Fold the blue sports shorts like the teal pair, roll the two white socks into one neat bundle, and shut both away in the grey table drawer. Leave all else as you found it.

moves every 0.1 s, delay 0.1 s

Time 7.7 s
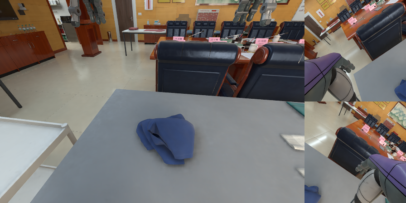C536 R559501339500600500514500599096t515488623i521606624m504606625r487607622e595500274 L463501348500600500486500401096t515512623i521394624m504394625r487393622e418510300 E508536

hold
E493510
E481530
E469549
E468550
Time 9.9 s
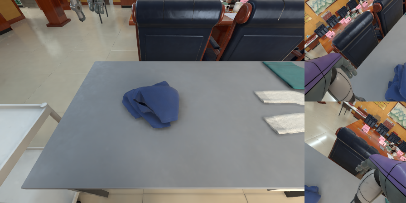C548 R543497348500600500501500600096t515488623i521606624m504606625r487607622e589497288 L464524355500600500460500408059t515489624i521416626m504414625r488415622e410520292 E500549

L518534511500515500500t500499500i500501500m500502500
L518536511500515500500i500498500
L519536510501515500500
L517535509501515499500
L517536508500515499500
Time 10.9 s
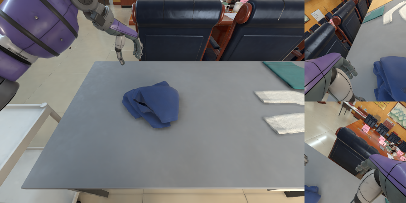C548 R543497348500600500501500600096t515488623i521606624m504606625r487607622e589497288 L483564364500600500420500440056t515488624i521418625m504417625r488417622e421542298 E500549

L515540506501507500500
L514539505501506500500
L510531504500505500500
L507521503500503500500
L504511501
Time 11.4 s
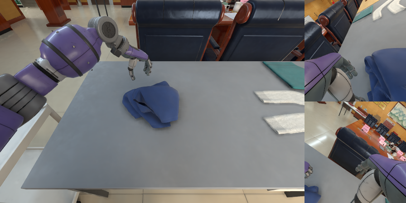C548 R543497348500600500501500600096t515488623i521606624m504606625r487607622e589496288 L490583367500600500414500449056t515488624i521418625m504417625r488417622e427550299 E500549

hold
hold
hold
L499504501499502499500
L499509502498504499500
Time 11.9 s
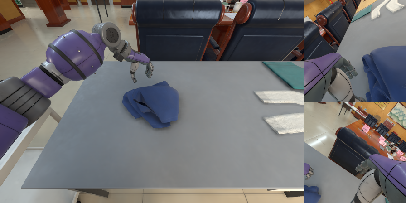C548 R543497348500600500501500600096t515488623i521606624m504606625r487607622e589497288 L491586368500600499413500451056t515488624i521418625m504417625r488417622e428551299 E500549

L499515503496505498500
L499519503495506498500
L498521504495507498500
L498521504495507498500
L498522503496506498500
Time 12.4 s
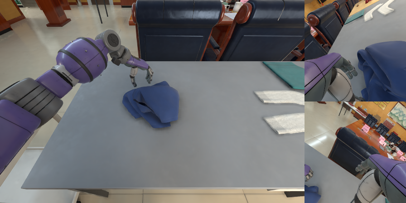C548 R543497348500600500501500600096t515488623i521606624m504606625r487607622e589496288 L490596369503599490408499461056t515488624i521418625m504417625r488417622e435553300 E500549

L499522503497505498500
L500521501498503499500
L500519499
L500514496
L500508494e493504496
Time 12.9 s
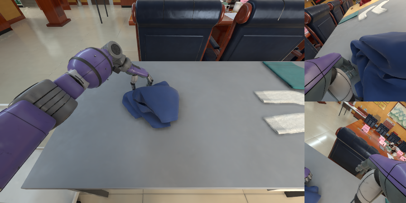C548 R543497348500600500501500600096t515488623i521606624m504606625r487607622e589496288 L490606369505599487406500466056t515488624i521418625m504417625r488417622e441555300 E500549

L500503496e494501498
Lt500501500
hold
Lm500500501
L500501499
hold
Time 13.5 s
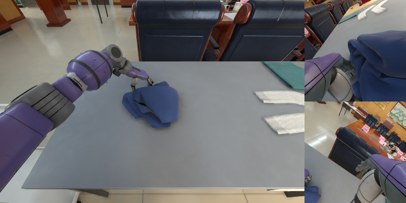C548 R543497348500600500501500600096t515488623i521606624m504606625r487607622e589497288 L490607368505599487406500466056t515489624i521418625m504418625r488417622e439556300 E500549

Lt500497500i500503500m500503500r500503500
Lt500495500i500505500m500505500r500505500
Li500505500m500505500r500505500
Lt500496500i500505500m500505500r500505500
Lt500496500i500505500m500505500r500505500
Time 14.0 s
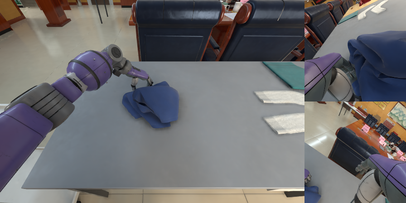C548 R543497348500600500501500600096t515488623i521606624m504606625r487607622e589497288 L490607368505599487406500466047t515485624i521424625m504422625r488423622e439556300 E500549

Lt500496500i500505500m500505500r500505500
Lt500496500i500505500m500505500r500505500
Lt500496500i500505500m500505500r500505500
Lt501495500i500505500m500505500r500505500
Lt501495500i500505500m500505500r500505500
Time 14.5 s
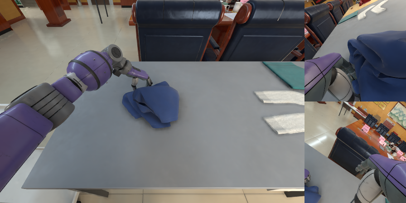C548 R543497348500600500501500600096t515488623i521606624m504606625r487607622e589497288 L490607368505599487406500466034t515479625i521432626m504429625r488431622e439556300 E500549

Lt500495500i500506500m500505500r500505500
Lt500495500i500506500m500504500r500505500
Lt500494500i500506500m500504501r500505500
Lt500494500i500506500m500504501r500505500
Lt500493499i500507499m500505500r500505500
